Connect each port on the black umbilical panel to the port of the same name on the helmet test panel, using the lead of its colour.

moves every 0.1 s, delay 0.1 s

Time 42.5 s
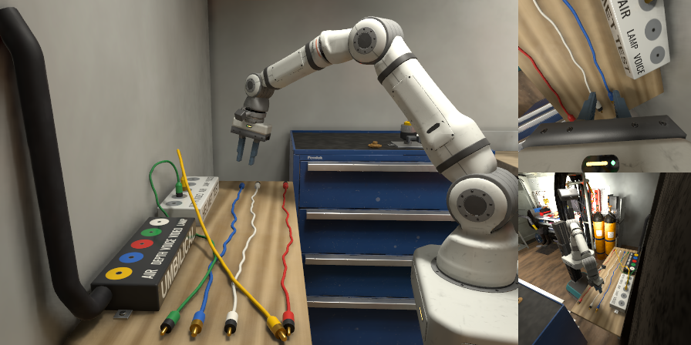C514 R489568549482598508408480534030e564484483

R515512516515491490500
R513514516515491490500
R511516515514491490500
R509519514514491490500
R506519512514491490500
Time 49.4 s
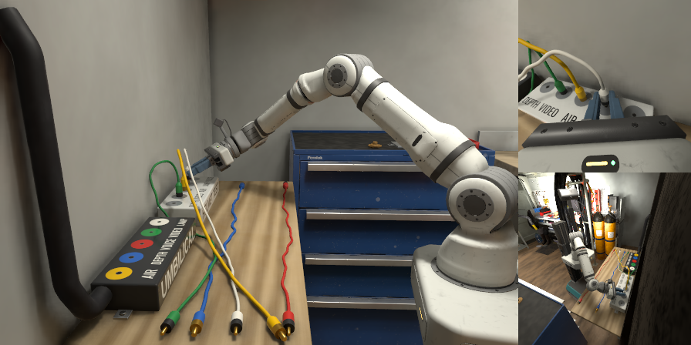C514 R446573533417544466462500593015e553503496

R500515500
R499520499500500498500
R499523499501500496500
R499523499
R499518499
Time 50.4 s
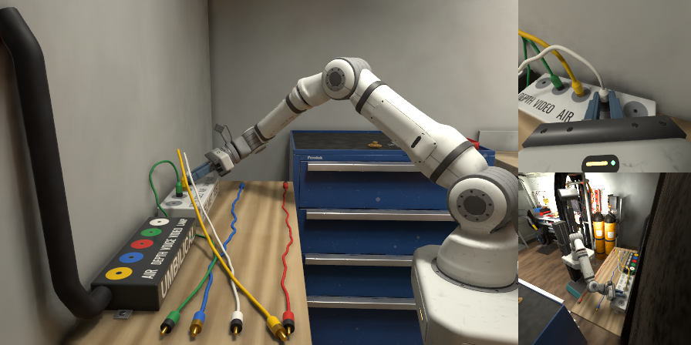C514 R446576533416543466462500593015e552505497

hold
R500499499500500500515
hold
hold
hold
hold
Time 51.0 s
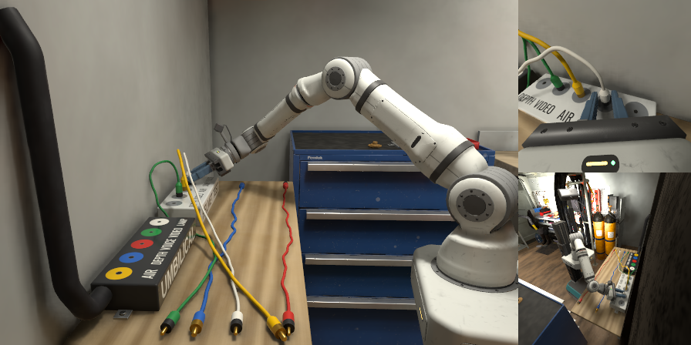C514 R446576533417543466462500593029e552504497

hold
R502499501
R506496503
R513493505502499499500
R520490507505497496500
R523488509508494494500
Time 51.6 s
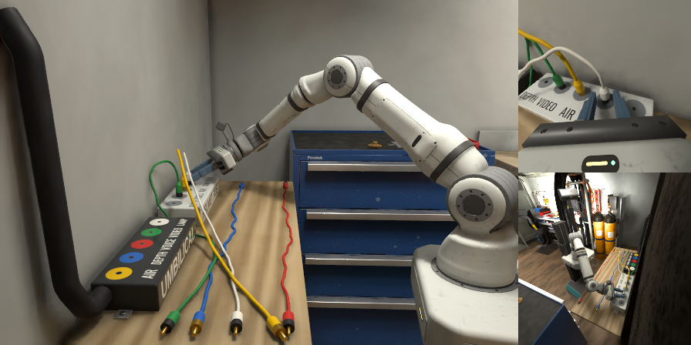C514 R449575534417544466462500592030e554503497

R525487510512492492500
R527489510514491490500
R528489508514491490500
R528492508514491490500
R528494509514491489500
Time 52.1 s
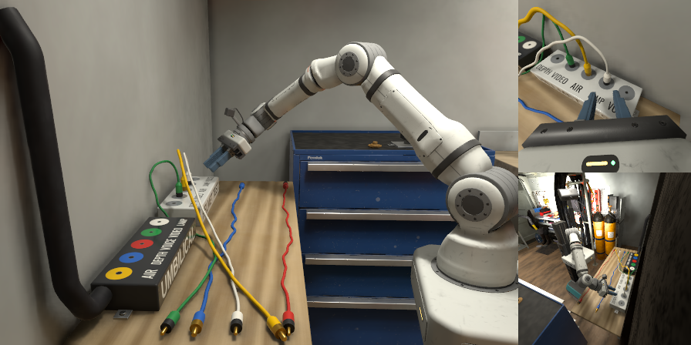C514 R462569539429563467449487585030e561495495

R528494508514491489500
R528495508514490490500
R529495508514490490500
R529497508514491489500
R529498508514491489500
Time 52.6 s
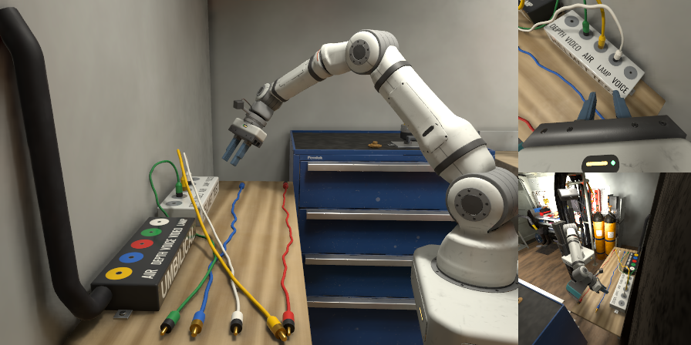C514 R476566543446580474434479572030e565489491

R528499508514491490500
R529500509514491490500
R529500508515490490500
R529502508515491490500
R528503509514491489500
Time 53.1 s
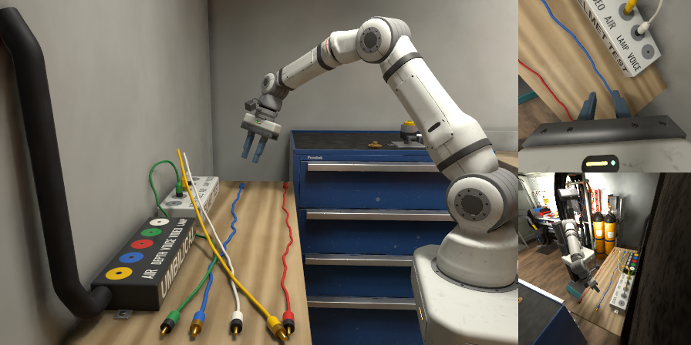C514 R493566548467594492418476551030e570483486

R528505509514491489500
R528507509514491490500
R527508509514491490500
R527509510514491489500
R525512511515491489500
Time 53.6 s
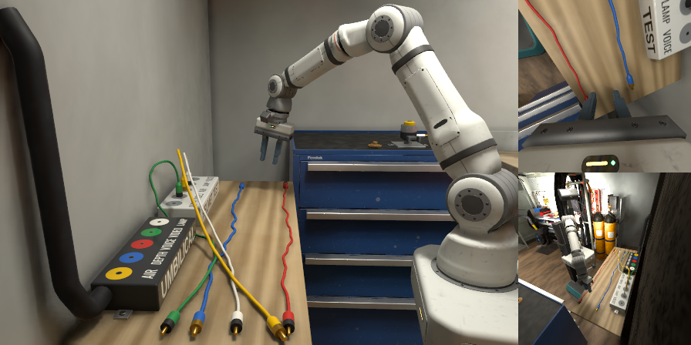C514 R508569553485598513407481531030e574478480

R523515511515491490500
R520518511514491490500
R516521512514491490500
R510520510512492491500
R505515507509494494500
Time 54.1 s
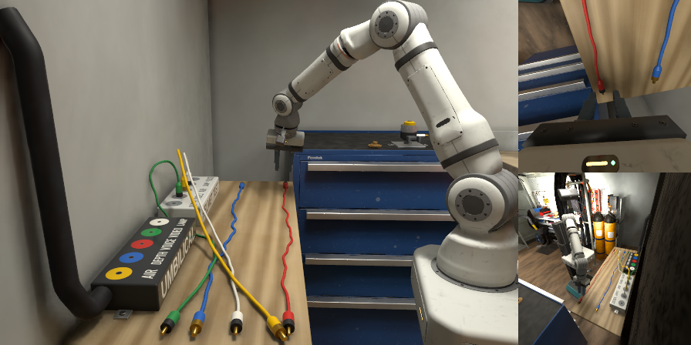C514 R519577559499593537401494511030e574477478

R502509504505497496500
hold
R501501500
hold
hold
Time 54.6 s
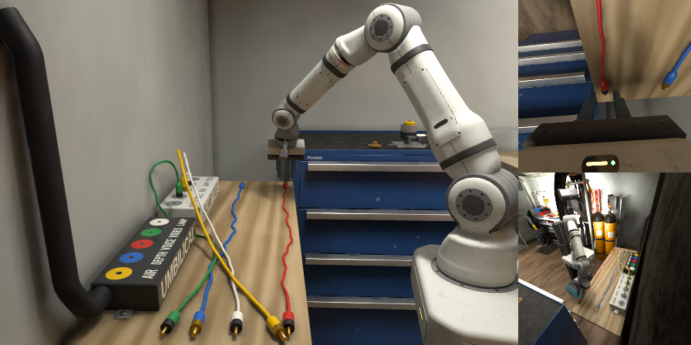C514 R520582561503589545400500505030e572478479

hold
R500506503
R500513506
R501519509
R501521510501500500500
R500516509
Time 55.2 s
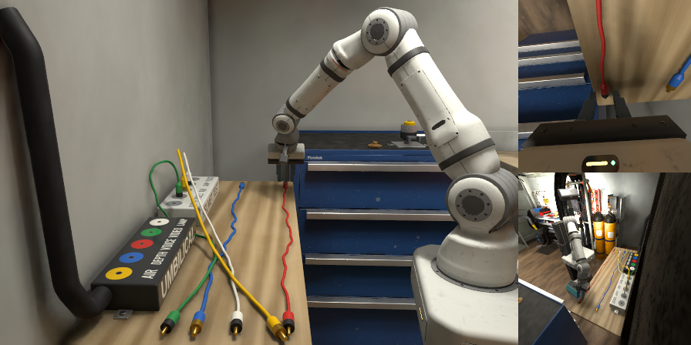C514 R520585563503589545400500506030e571480482

R500511505
R500504502
hold
hold
R500500500500500500470
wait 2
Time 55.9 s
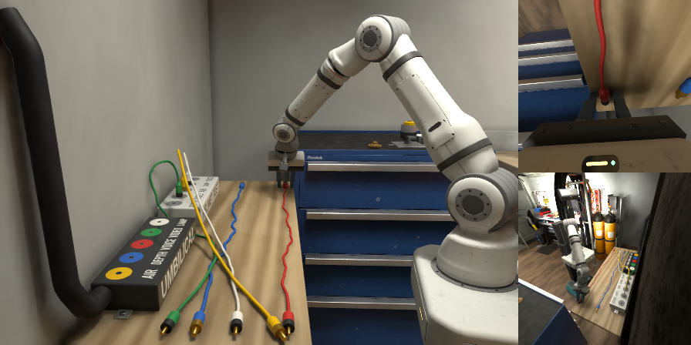C514 R521592566503589546400500506030e569483485

hold
hold
hold
hold
hold
R500494500499501501500
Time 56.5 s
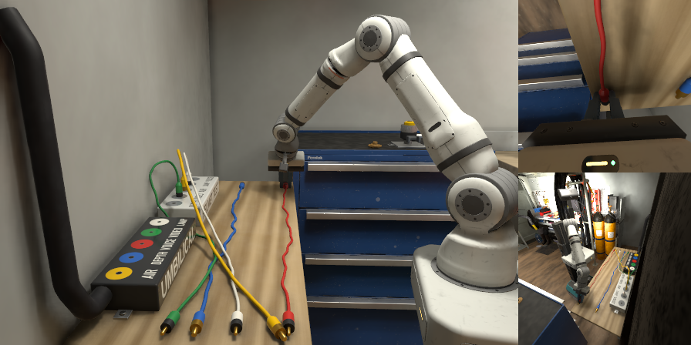C514 R521592566503589546400500506015e569483485

R499487499497502503500
R497476496493505505500
R493468494489507507500
R489464492487508509500
R485464491486509511500
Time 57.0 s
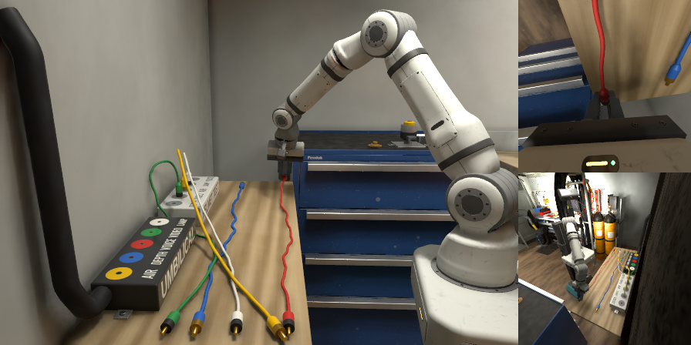C514 R519583564499593537401494513015e572480483

R480465490485510511500
R477468490485509511500
R474473490485509510500
R472476489485510510500
R469479489485510511500
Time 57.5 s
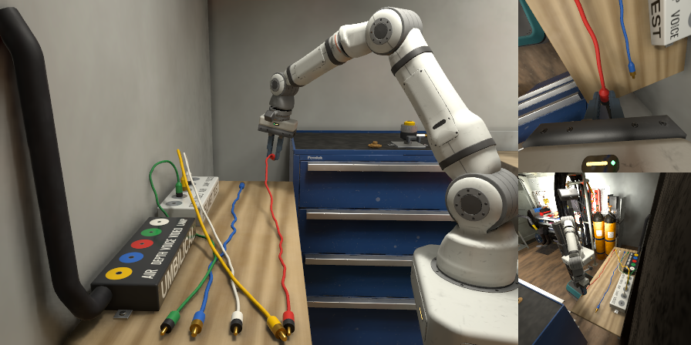C514 R508565559485598513407481532015e574480483

R467482490485509511500
R467485491485509511500
R466488491485510511500
R466491491486510511500
R465494491486510511500
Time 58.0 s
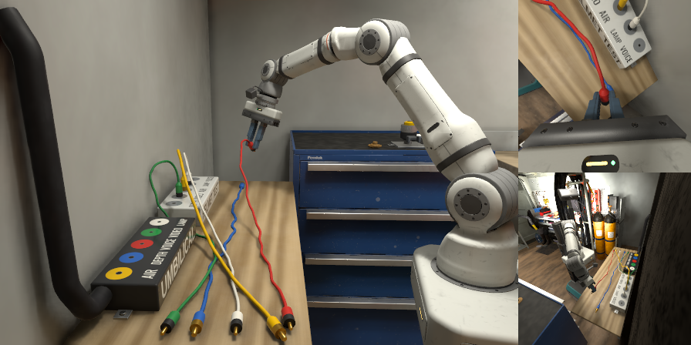C514 R491556554467594491419476554015e569485489

R465497493485509511500
R466500494485509511500
R466502494485510511500
R466504494486510511500
R467507495486510511500
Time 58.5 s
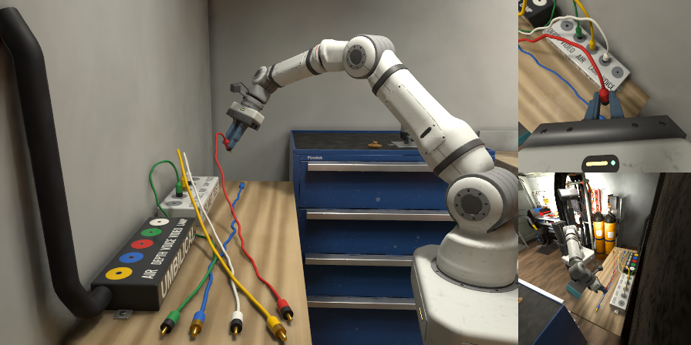C514 R473555550447581475434479573015e563493495

R468510496485510510500
R469512497485509510500
R470514498486509511500
R473518499486510511500
R476519500487509510500
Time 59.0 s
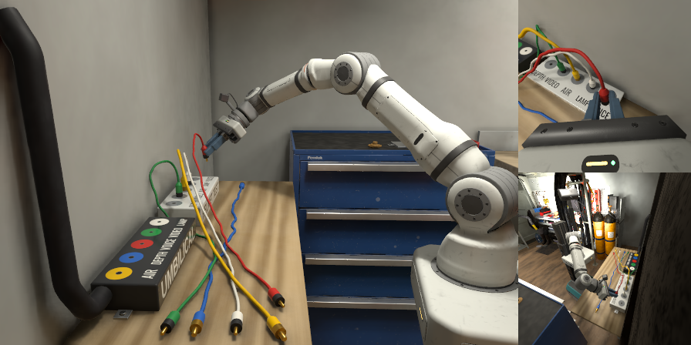C514 R456561548428561467451490587015e557502500

R481516501489507508500
R487511501493505506500
R494505500497503503500
R499501500499501501500
hold
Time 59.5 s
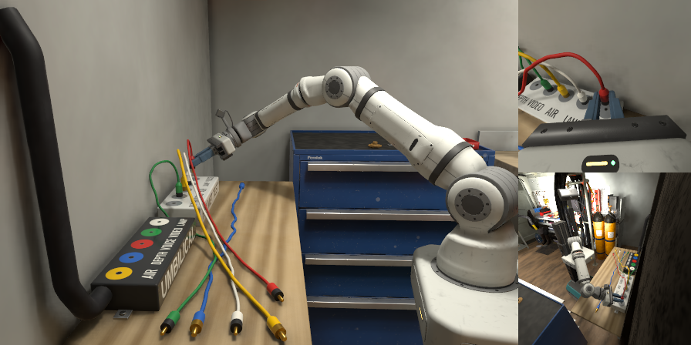C514 R447568548417545467462499593015e554509502

hold
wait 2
R500505499499500501500
R500510499
R500512500
R501509500
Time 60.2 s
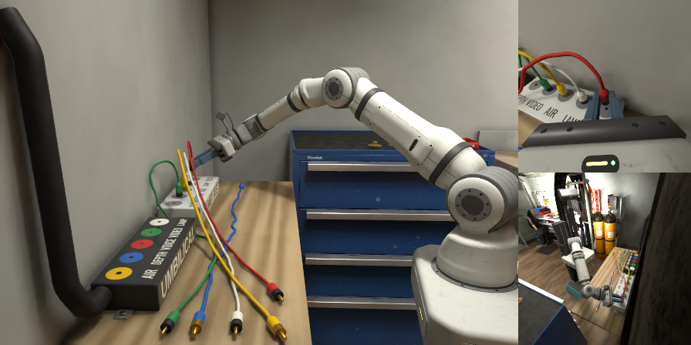C514 R447569548417544466462500593015e553510503

R501508499
R500509500
R500511500
R500515500
R499519499500500498500
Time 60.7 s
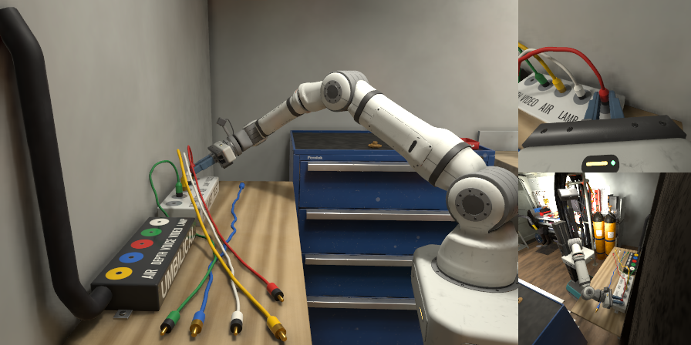C514 R447574548417544466462500593015e553512504

R499523499501500496500
R499522499
R499518499
R499512499500500497500
R500505500500500498500
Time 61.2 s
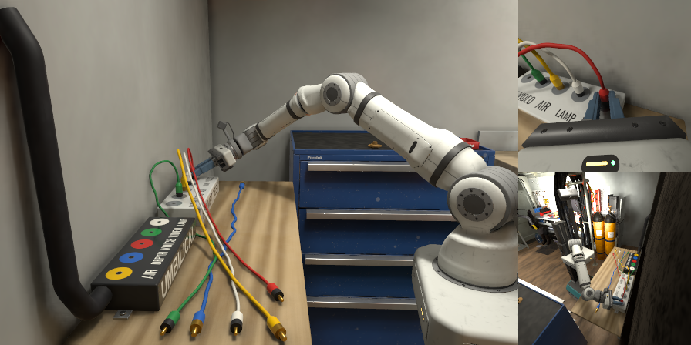C514 R447576548417544467462499593015e552514504

R500501500499500499500
R500499500
hold
hold
R500499499500500500515
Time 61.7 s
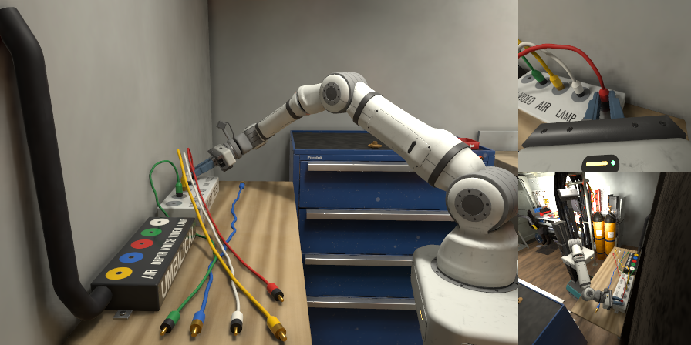C514 R447576548417544466463500593015e552513504

hold
hold
hold
hold
hold
R503498502
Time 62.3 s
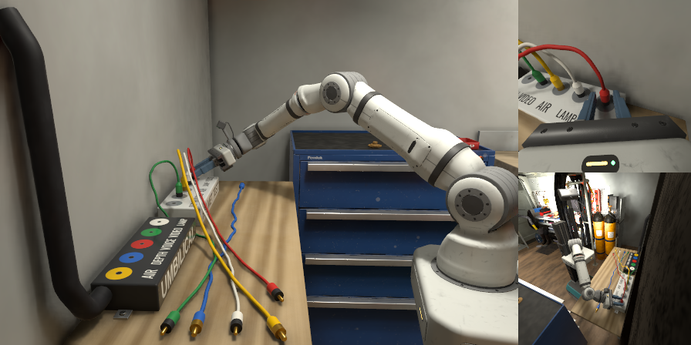C514 R447576547417544466463500593030e552513504

R507496503
R516491507499501499500
R528485512497504496500
R538480516495507493500
R545476517494509491500
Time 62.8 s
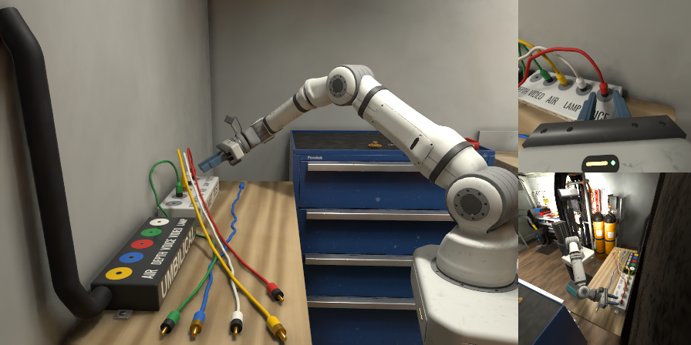C514 R453573551417546467465503594030e556509504

R549475513493510490500
R551474508493510489500
R551474500493510489500
R550475491493510489500
R547476481492510489500
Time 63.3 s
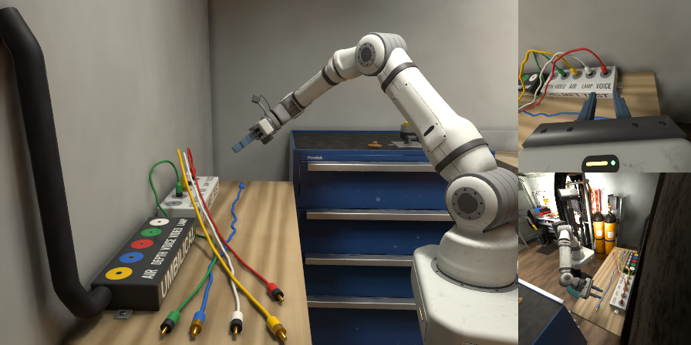C514 R482558556422558477487521597030e572491498

R544478472492511489500
R539481464493511489500
R535484457493510488500
R530487452492510488500
R525489448492510489500
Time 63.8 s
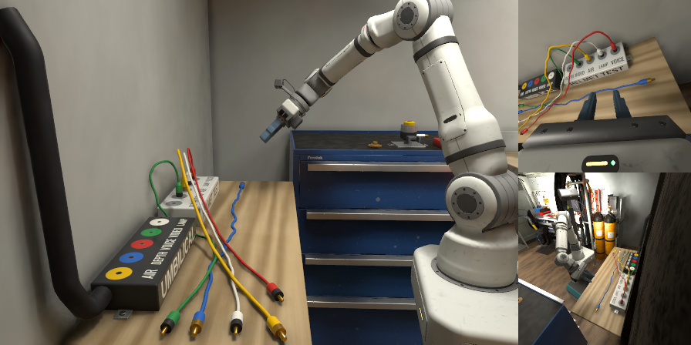C514 R503548538430570483511534593030e587472478

R520491445492510489500
R516493444493510489500
R512496443493510489500
R510497442492510489500
R507498442492510489500
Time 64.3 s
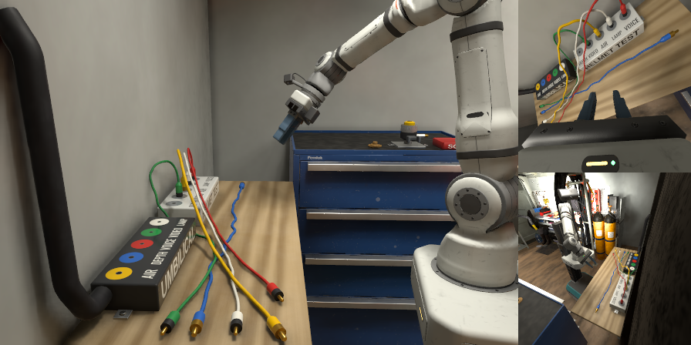C514 R512545509442580486536541584030e599462453

R505499442492510489500
R503501442492510489500
R501502442492510489500
R498503442492510489500
R497504442492510490500
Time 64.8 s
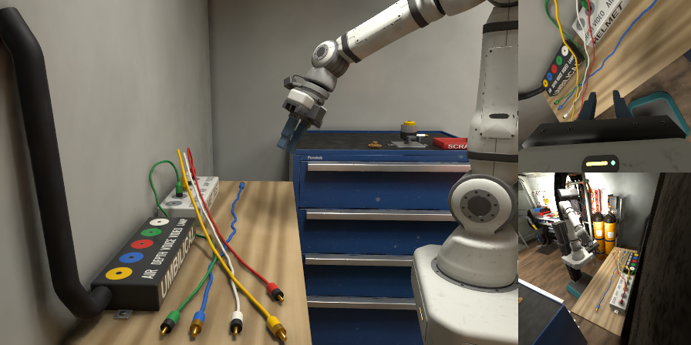C514 R514545482455588484557542570030e610461439

R495505442492510490500
R494506442492510489500
R491508443492510489500
R489509443492511490500
R488510443491511490500
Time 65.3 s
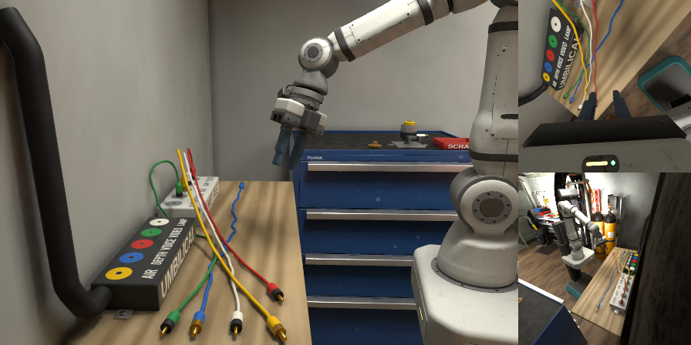C514 R512549448470593479579536550030e613461437

R487512444491510489500
R485514445492510489500
R483516445492511489500
R483519446491511490500
R481521448491511490500
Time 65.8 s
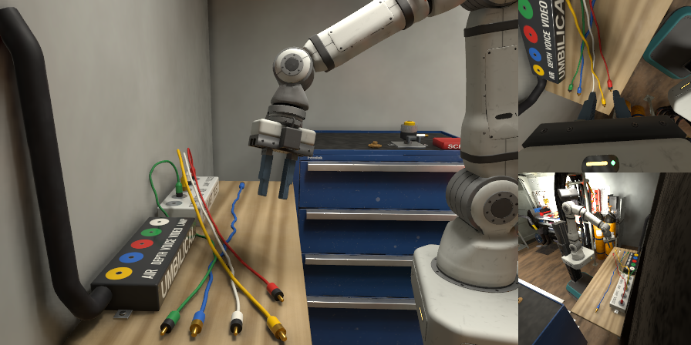C514 R505556419484594471593525529030e600461438

R480525450492511489500
R479529452492510489500
R480534457492510490500
R483538463492511490500
R487537471492510491500
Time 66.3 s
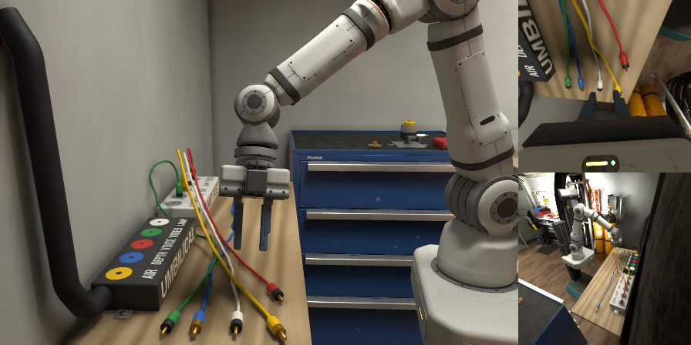C514 R496569397494592462599510510030e577467432

R491530480494507494500
R495519490496504497500
R498508496
hold
R499500500500500500500
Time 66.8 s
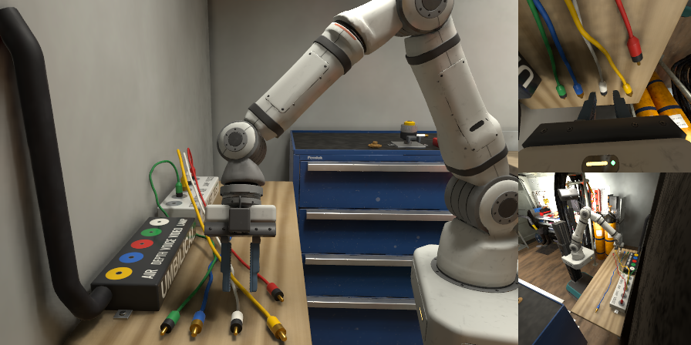C514 R492582387499589454600500499030e564473429

hold
hold
R499505496
R498512491500499500500
R498518488
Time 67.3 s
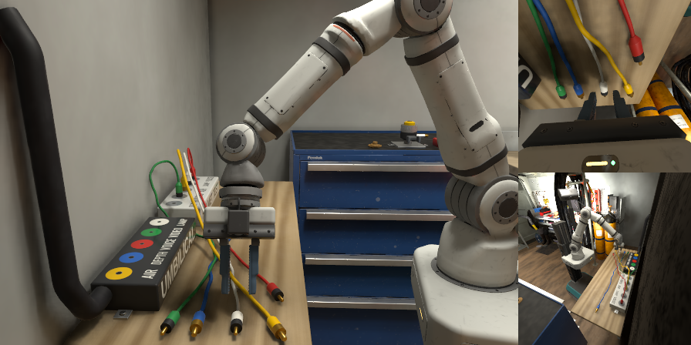C514 R491583386499589455600500499030e564473428

R499521488
R500517491
R500511494
R500504497
hold
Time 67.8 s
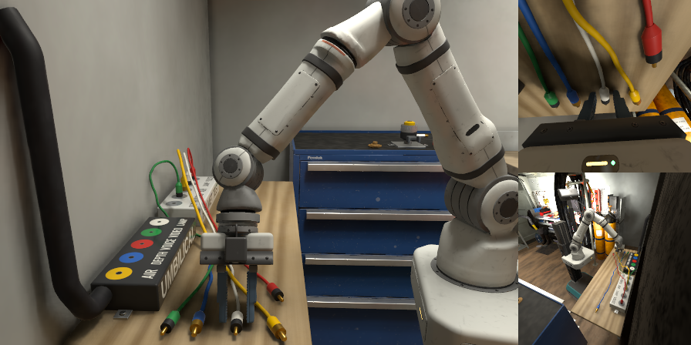C514 R491591381500589455600500499030e558477425

hold
R500500500500500500470
hold
hold
hold
hold
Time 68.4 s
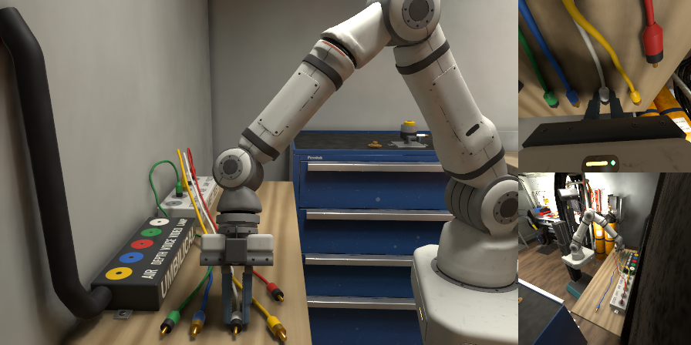C514 R491591381500589455600500499016e558477425

hold
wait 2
R500494501502499500500
R499486503504498502500
R497474508507495504500
R496466513511493507500
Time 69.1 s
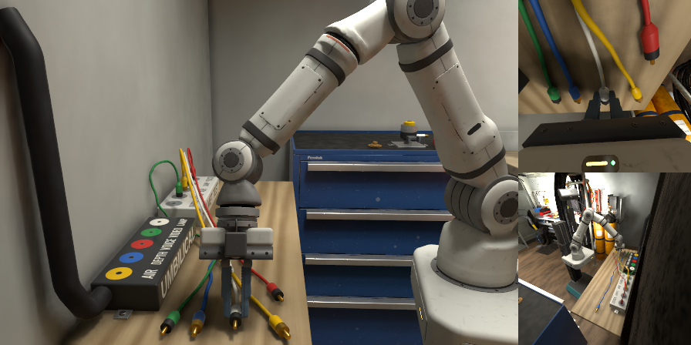C514 R490588382499591458600502502015e560476425

R493462520514492508500
R492463524515491509500
R489466529515491509500
R488470531516491509500
R486474533516491509500
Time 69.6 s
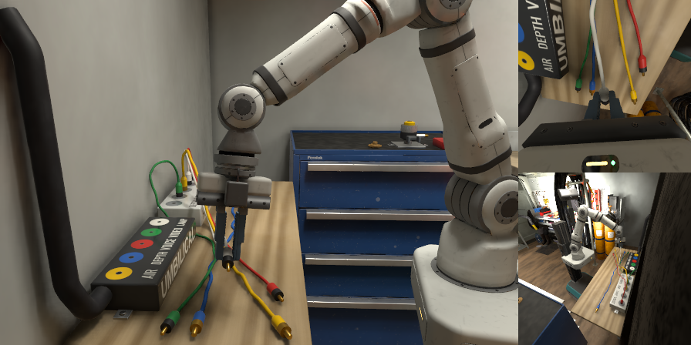C514 R486569394489598481597515519015e571469427

R485478534516490509500
R484481536515490509500
R483483536515491509500
R483486536516491509500
R483489536516491509500
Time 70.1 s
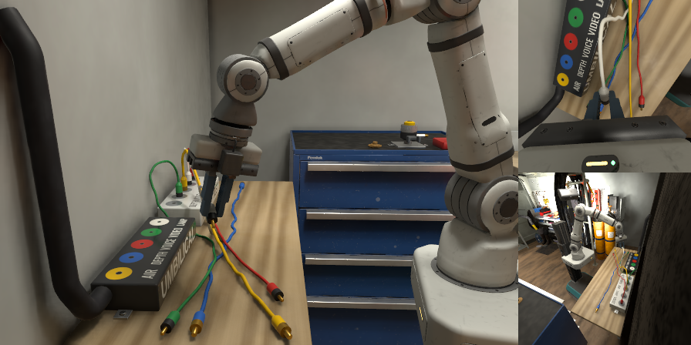C514 R479559411476597503590521539015e577467430

R483491536516491510500
R482493536515491510500
R481495535515491509500
R480498535516491509500
R480500534516491510500
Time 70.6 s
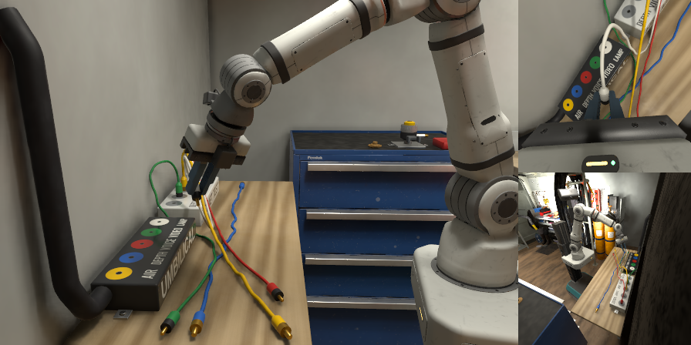C514 R468554432456586525576521561015e578466432

R479502533515491510500
R478505532515491509500
R477508530516491509500
R477512527516491509500
R476515524515491509500
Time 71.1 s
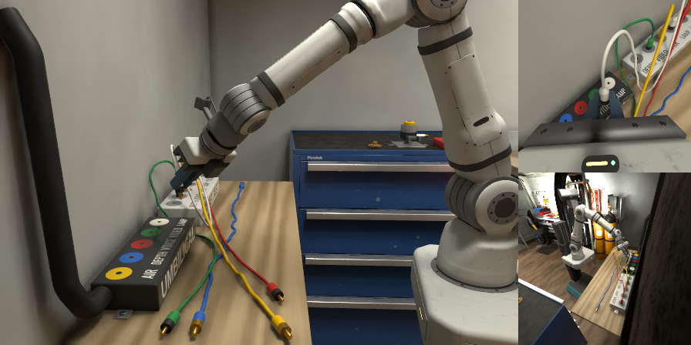C514 R456557449437568538561513578015e573468434

R474519520515491509500
R474521515514491509500
R480518509511493508500
R486513504508495506500
R493506501504497503500
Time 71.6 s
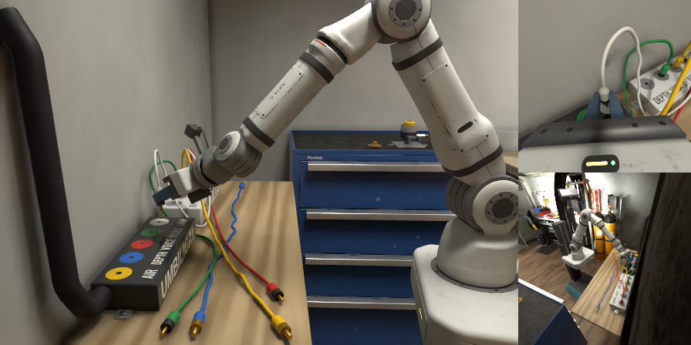C514 R444566457423548542548501588015e559475436

hold
hold
hold
hold
hold
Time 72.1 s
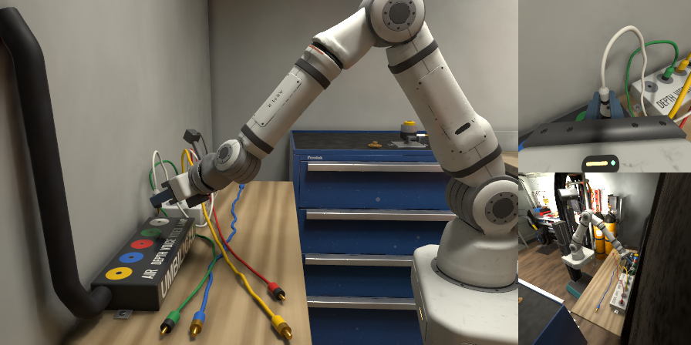C514 R443567457421546541547500588015e557477436

R501500501
hold
hold
hold
hold
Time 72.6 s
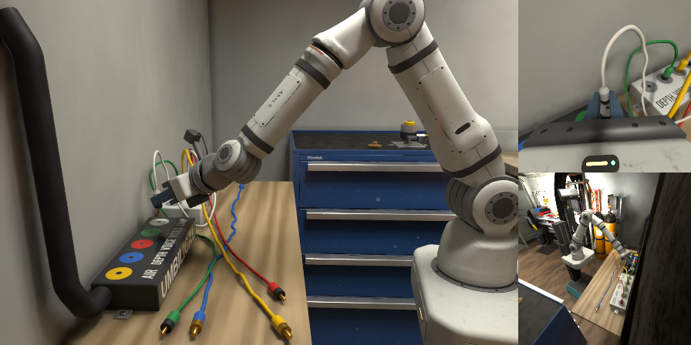C514 R443567458421546541547500588015e557477436

hold
hold
R500502503502500502500
R499504504503500504500
R499508503502500504500
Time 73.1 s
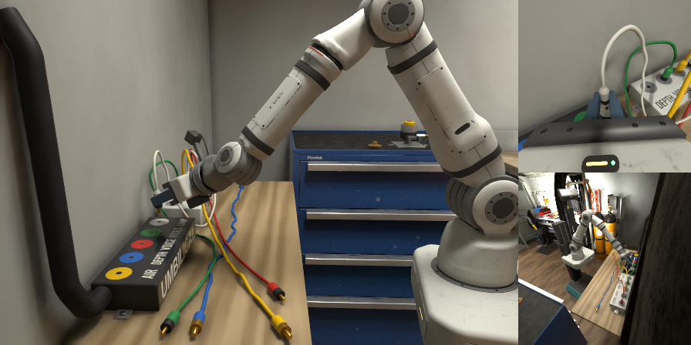C514 R443568458420543542547500588015e556477436

R500509501
R500509500
R500509500
R500509500
R501508500
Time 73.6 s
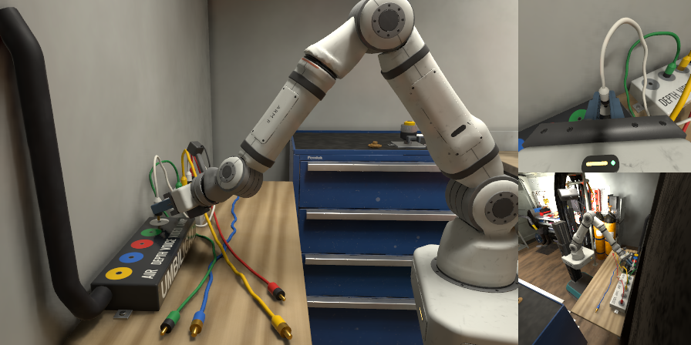C514 R443572459419541543547500588015e552479436

R501510500500500499500
R500515501
R500520501499500498500
R499523501498500496500
R499523501
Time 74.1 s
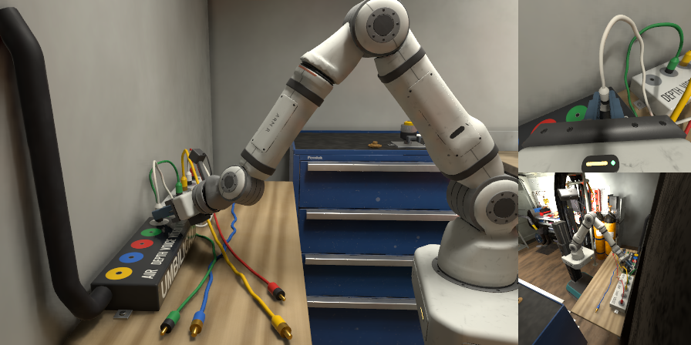C514 R443576458419540543547500589015e550481436

R500518501
R500512501499500496500
R500505501499500497500
R500502501499500498500
R500499501
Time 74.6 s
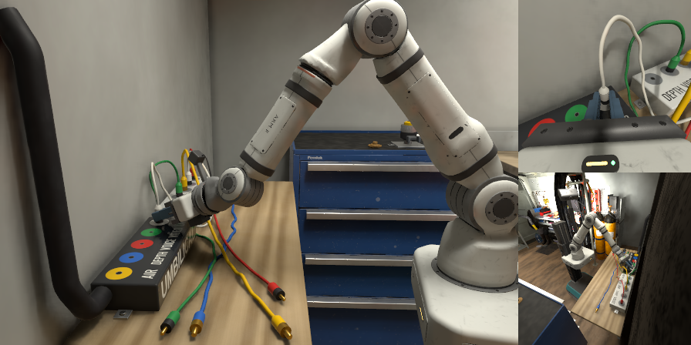C514 R443577459419540543547500588015e549482436

R500499501500500499500
hold
hold
R500499501500500500515
hold
hold
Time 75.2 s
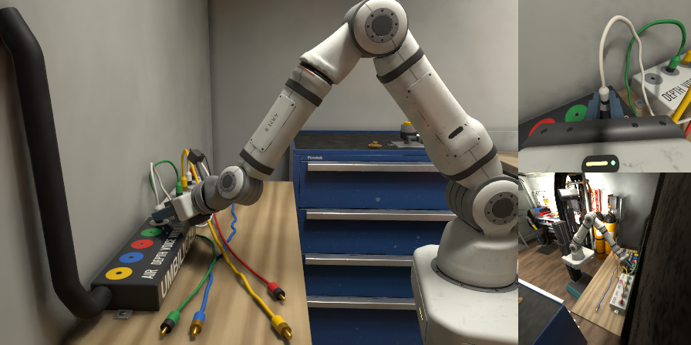C514 R443577459419541542546500589015e550481436

hold
R501500499
R504498497
R508495495499501500500
R514492492497503498500
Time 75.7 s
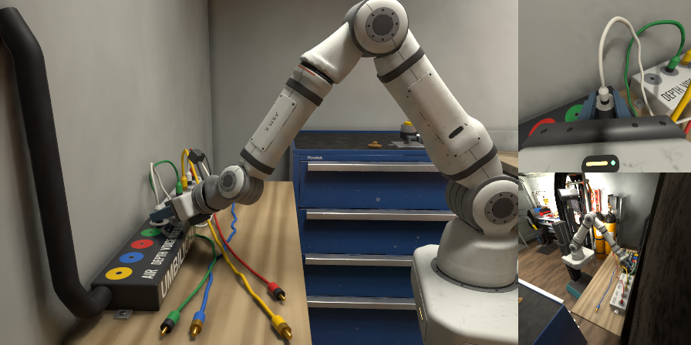C514 R443576459419541542546500589030e550481436

R518490488494504497500
R520488485490507495500
R518488483486509494500
R516489480485509493500
R515491478485510493500
